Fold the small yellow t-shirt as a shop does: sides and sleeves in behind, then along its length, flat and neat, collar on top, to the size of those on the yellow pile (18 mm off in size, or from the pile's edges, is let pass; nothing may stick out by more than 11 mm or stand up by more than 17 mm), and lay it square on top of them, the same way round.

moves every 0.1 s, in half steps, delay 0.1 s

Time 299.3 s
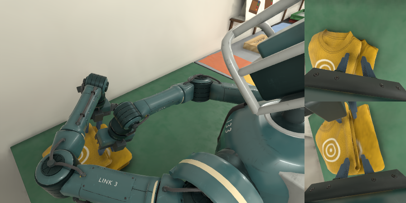C537 R457639366458589516579527555036e539600402 L438641391474596501580521556036e447598316

R500502500 L500502500
R500502500 L500502500
L498502500
R498502500
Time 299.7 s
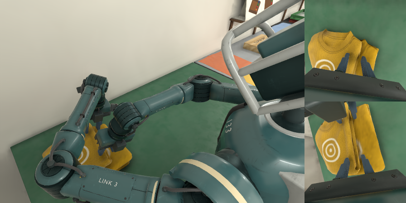C537 R457640366458589516579527555036e539600402 L438642391474596501580521556036e447598316

L500502500
hold
hold
hold
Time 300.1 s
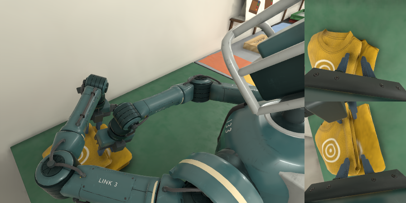C537 R457640366458589516579527555036e539601402 L438642391474596501580521556036e447598316

hold
R500502502 L498502500
hold
R498502500 L500504500
R498502500
L500502500
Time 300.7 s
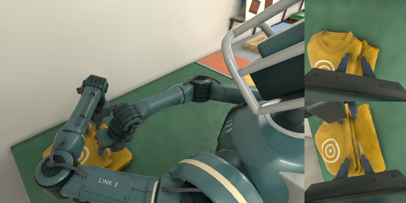C537 R456640366458589516579527555036e539601402 L438642391474596501580521556036e447599316

R500502500 L498502500
R500504500 L498504500
R498504500
L500502500
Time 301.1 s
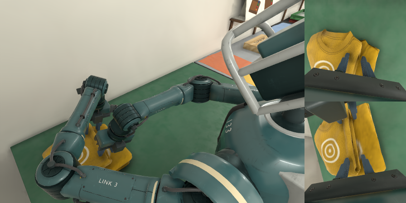C537 R456641366458589516579527555036e539601402 L438643391474596501580521556036e447599316

L500502500
R500502500 L498504500
L498504500
R498504500
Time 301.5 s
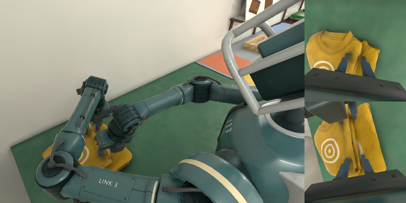C537 R456641366458589516579527555036e539601402 L438644391474596501580521556036e447599316

L500502500
hold
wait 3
L500502500
R498502502
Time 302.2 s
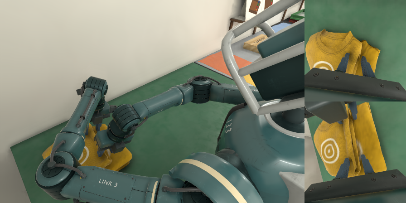C537 R456642366458589516579527555036e539601401 L438644391474596501580521556036e447599316

L500504500
hold
R500502500 L498504500
R500504500
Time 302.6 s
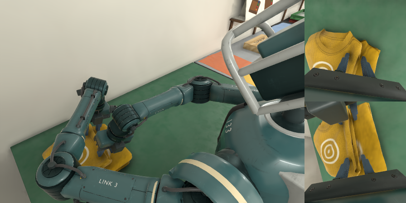C537 R456642367458589516579527555036e539601402 L438645391474596501580521556036e447600316

R498504500
L500502500
L500504500
R500502500
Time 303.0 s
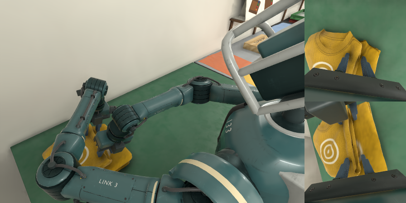C537 R456642367458589516579527555036e539602401 L437645391474596501580521556036e447600316

R498502500
R498502500
hold
L498502500
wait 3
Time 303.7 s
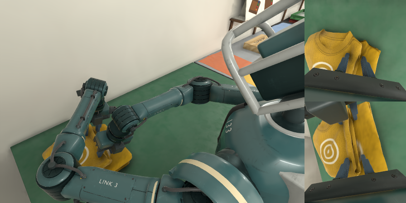C537 R455643367458589516579527555036e539602401 L437645391474596501580521556036e447600316

L500502500
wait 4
R498502498500500500494 L498500498500500500494
R495502497 L495500497
R493502497 L493500495500500500494
R493502497500500500494 L493500497500500500494
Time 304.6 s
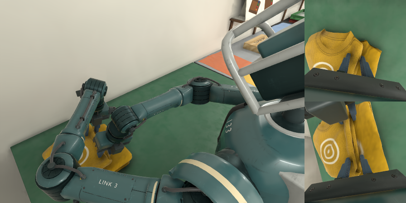C537 R454643366458589516579528555026e539602400 L436645390474596501580522556024e447600315

R495502495 L493502497500500500494
R495502495500500500494 L493502497500500500494
R495502497 L495502497500500498494
R496502499500500500494 L495502497500500498494
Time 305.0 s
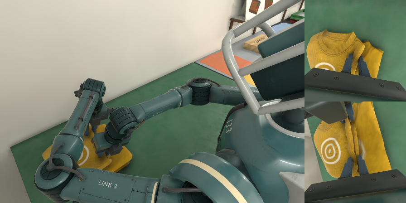C537 R454643365458589516579528555018e538602399 L436645390474597501580521556015e447600315

R495502497 L495504497500500500495
R497504496500500500496 L496504499500500500496
L498504498500500500497
R500504498498500498497 L500504500500500500497
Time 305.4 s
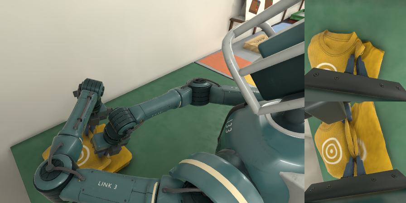C537 R453643365457589517579528555009e538602398 L435645389474597501580521556008e447600314

hold
hold
hold
R500504500500498500497 L500506500500500500497
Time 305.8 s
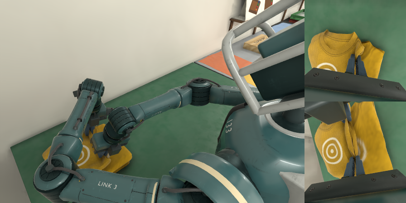C537 R453643365457589516579528555007e538602398 L435645389474596501580521556006e447600314

L500506500500500500504
R500506500500500498500
hold
hold
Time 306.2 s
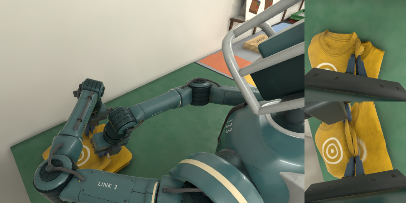C537 R453643365457589516579528555006e538602398 L435645389473596501580522556006e447600314

R500504500500500500504
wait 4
R502504500 L500504502
R502504502
R502502502 L502502502
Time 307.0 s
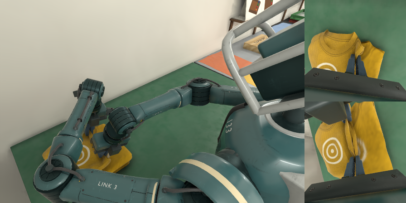C537 R453643365457589516579528555006e538602399 L435645389473596501580522556006e447600314

R502502502
R505500503 L503500504
R505500503500498498500 L505500503498500500500
R507500503 L507498503
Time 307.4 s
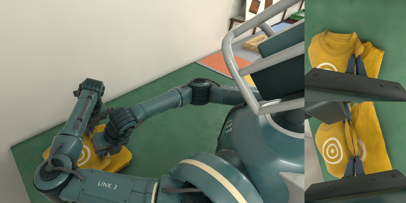C537 R454642365457589516578528555006e538601399 L435644389474596500580522556006e447599315

R507498505 L505498503
R507498505 L507498505
R509498505500498500500 L507498505498498502500
R509500507 L507498505
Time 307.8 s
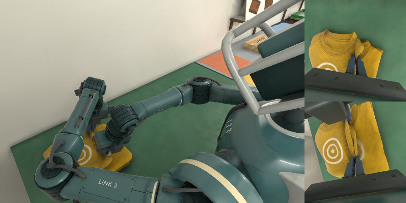C537 R455642366457589515578528556006e539601401 L437644390473596499579523556006e447599316

R509500507498498500500 L507498505
R511500506 L509500505500498500500
R513500506500498500500 L511500506498498502500
R513500508500498500500 L511500506498498502500
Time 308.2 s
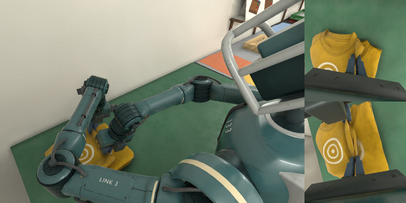C537 R457642368457589514577529557006e541602404 L438643391472596498579524557006e448599318

R511502508500498500500 L509500507
R511502508500498500500 L509502507500498502500
R513502508500498500500 L511502506498496502500
R513502508498498500500 L511502506
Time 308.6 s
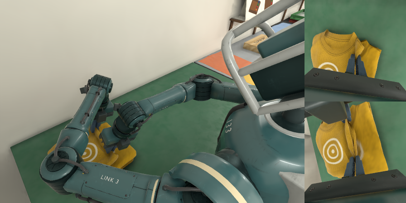C537 R460642369456589514576529558006e543603408 L441644392471596497577526558006e449599320

R513502508498496500500 L509500507
R511500506 L509502505498498502500
R511500506500498500500 L509502505
R511502506500498500500 L509502505498498502500
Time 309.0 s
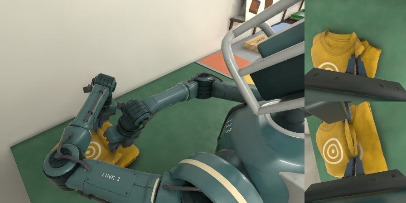C537 R462642371455589512575530559006e545603411 L443644393470595496576527559006e449599322

R511502506 L509500505
R509502507500498500500 L509500505500498500500
R509502507 L509502505500498500500
R509502505500498500500 L507502505498498500500
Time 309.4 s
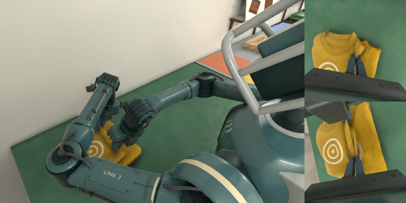C537 R465642372455588511574530560006e546604413 L445644395469595495575528560006e450599324

R507500505 L505502503498498500500
R507500505498498500500 L505500503
L505500503500498502500
R505502503
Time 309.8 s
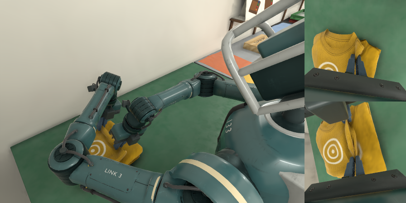C537 R466642373454588510573531561006e548604415 L446644395469595494574528561006e451599325

L502502502
R502502502
L502500500
L502500500
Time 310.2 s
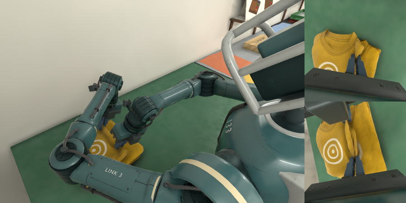C537 R466642373454588510573531561006e548604415 L446644395468595494574529561006e451599325

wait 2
L500502500
R500502500502498500500 L500504500
R500504500 L498506500
R500504500 L498506500
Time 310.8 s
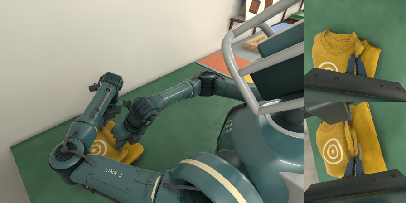C537 R466642373454588510573530561006e548604415 L446644395468595494574529561006e451599325

hold
R500504500
L498504498
R498504498
R495502497 L495504497
R493502495 L493504495
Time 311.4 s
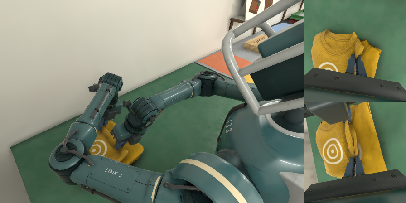C537 R466642373454588511573530562006e548604415 L446644395468595494574529561006e451600325

R493502493500502500500 L493504495
R491502493 L493502495
R491502491 L491502493500502500500
R491502491 L489502492
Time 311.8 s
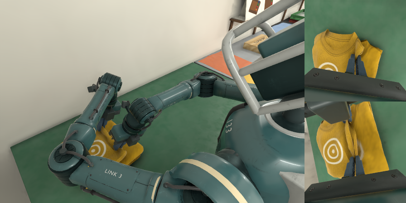C537 R465642372454588511573530561006e546604413 L445644394468595494574529561006e450600324

R488500490500502500500 L489502492
R488500490 L489502494500500498500
R488500490 L489502494500502498500
R488500490498502500500 L489502492
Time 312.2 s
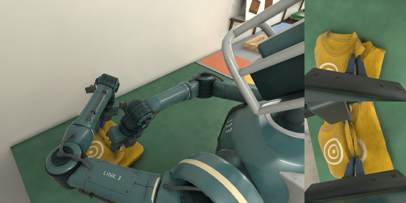C537 R463642371455588512574530560006e545603411 L443644393469595494575528560006e449600322

R486500490 L489502492502502500500
R488500490 L489500494502502500500
R489500492500502500500 L489500494
R489500492 L491500493500502500500
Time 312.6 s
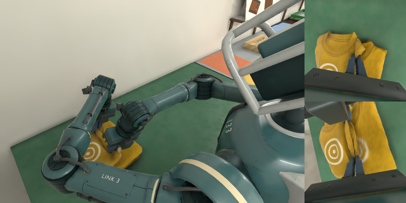C537 R460642369455589512575530559006e543603408 L441644391470595496576527559006e448600319

R489500492 L491502493
R489500492500502502500 L489502494500502500500
R491500491 L489500494
R491500491 L491500493
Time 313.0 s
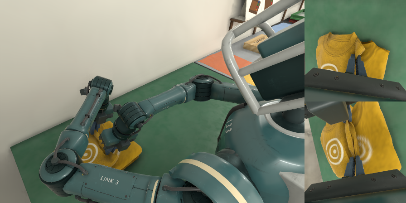C537 R458642367455588513576531558006e541603405 L439644390470595496577527558006e448600318

R491500493 L493502495502502500500
R493500495500502500500 L493502497
R493500495 L493502497
R495502495 L495502497
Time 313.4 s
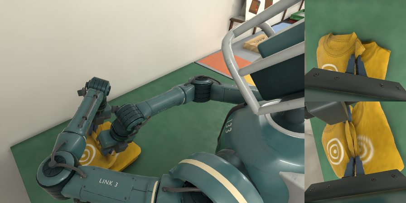C537 R457642366455588513576530557006e540602403 L437644389470595497578526558006e447600316

R495502497 L495502497
hold
hold
hold
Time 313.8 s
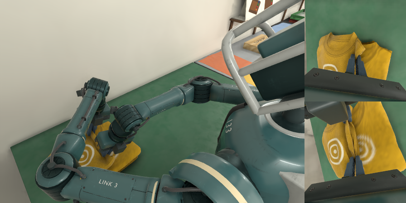C537 R456642365455588513576530557006e540602403 L437644388470595497577526558006e447600315

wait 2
R500498500 L498500500
R500496500498500500500 L500496500
R500494500 L500494502
R500494502 L500494502498500500500
R502492502498500502500 L500492502
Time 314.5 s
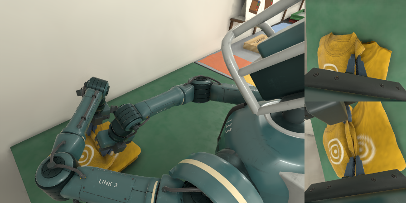C537 R456641365455588513576531557006e540602403 L437643389470595497577526558006e447599316

R502492502 L502492502498500502500
R505492503498500502500 L505490503
R507492505 L505490505499500504500
R509492507498498500500 L505490505499498504500
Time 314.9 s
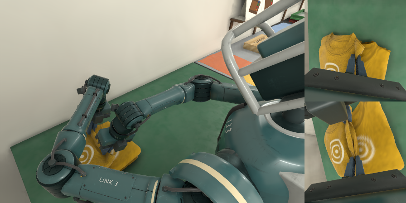C537 R457639366453588512576533557006e541602405 L437642389469595496577528557006e448598317

R509492507 L507492505497498505500
R511494508498498502500 L509494507497498505500
R514494510498498502500 L511494508497498505500
R514496510 L511494508496498503500
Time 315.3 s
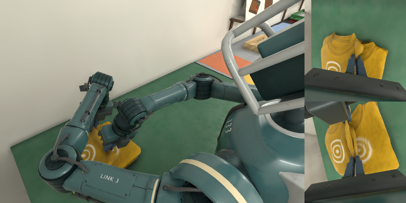C537 R459637368452587510574534557006e543602409 L439640391466594493575532558006e449597320

R514496510498496500500 L511496508496498503500e504484514
R513498508 L511498506498496502500e504482514
R514498510498496502500 L511496508498496502500e504484512
R513498508 L511498508498496502500e504486514
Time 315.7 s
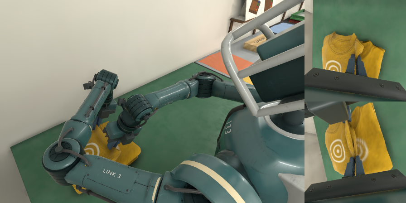C537 R462637370451587508573535558006e545603412 L441639392465593491573534559006e450594323

R514500510498496500500 L509500507e504490514
R511500508e505498509 L509498507498498502500e506486511
R511502508498498500500e510508513 L509500507498498502500e504486512
R511500506498498502500e510506513 L507502507498498502500
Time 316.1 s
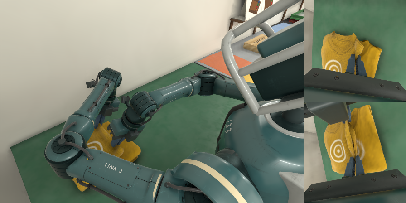C537 R464637371451587507572536560006e548603416 L444639393463592489572536560006e451592326

R509498507 L505500505498498502500
R507500503500498500500 L505500503
R505500503500498500500 L505500503500498502500
hold
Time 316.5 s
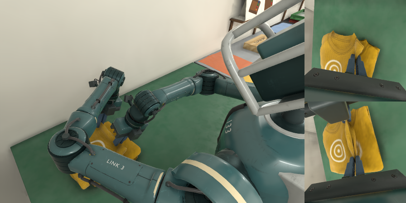C537 R466637373450586506570537560006e549604417 L445639394462592488571537560006e451591328

R502500502
L500500500
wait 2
R502500500500498500500
R502500502 L502500502
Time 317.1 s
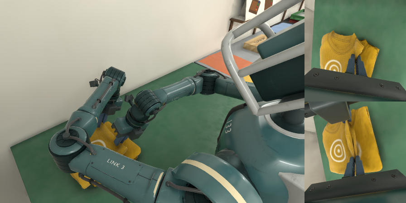C537 R466637373450586505570537561006e550604418 L445639395462592488570537561006e452591328

R504500501
R505500503 L505500503498498500500
R507502503498498502500 L505500503
R507502505 L507500505498498502500e505488509
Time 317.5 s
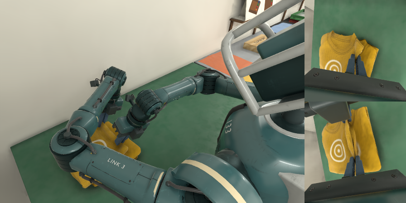C537 R467637374449586505569538561006e551604419 L446639395462592487570538561006e452591329

R509500507498498500500 L507500505e505480509
R511500506500496500500 L507500505500498502500e505484509
R511500506 L507500505500496500500
R509502507498498500500 L509502505498496500500
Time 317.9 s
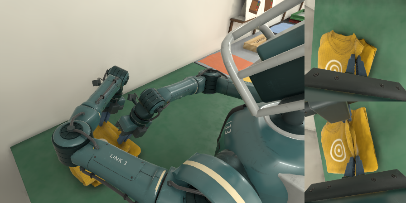C537 R469637375448586503568538563006e553605421 L447639396462591485568539562006e453589331

R509500509498498500500 L509500507
R511502508498496502500 L509500507498498502500
R511500506 L507500505
R509500507498496502500 L507502505500496502500e506490511
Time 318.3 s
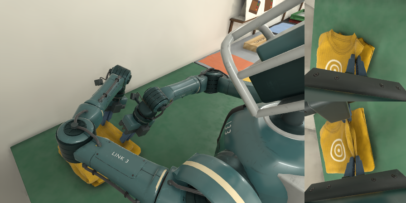C537 R472637377447585501566540563006e556607424 L449639397461591484567540563006e454589333

R509500505 L507502505e505484509
R509502505 L507500505500498502500e505486507
R507502505500498500500 L505500503498498500500e505494507
R505500503 L503500504
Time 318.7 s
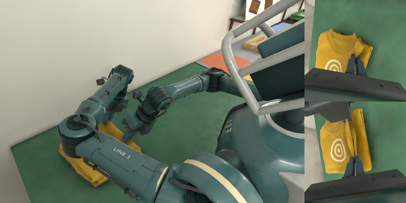C537 R473637378447585500565541564006e558607425 L450640398461590483565541564006e456586334

R504500501 L502500502
hold
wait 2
R502500502 L500500502
L502500502
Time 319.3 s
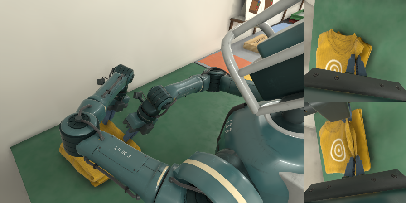C537 R474638378447585500564541565006e558607426 L451640398461590482565541564006e456586335

R502500502 L502500502500500502500
R504500501498500500500 L504502501
R507502503 L505502503
R507502503 L507502505
